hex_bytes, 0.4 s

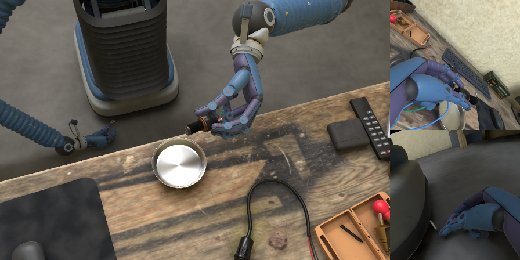R -303 1641 846, 30 52 80, 94 0 -35, 5, tips 17 28 144, 15 60 142, 6 35 82, -9 31 70. L 65 632 356, -75 9 -66, -66 -21 72, 27, tips 14 -24 146, 24 -65 143, 5 -68 143, -9 -36 57. Camera 1658, 5 89 46, 100 -6 0

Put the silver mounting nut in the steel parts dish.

81A7F487D800800800F8A800800800800800800800800800800800800800800800800800800E4E800800800800800800800800800800800800
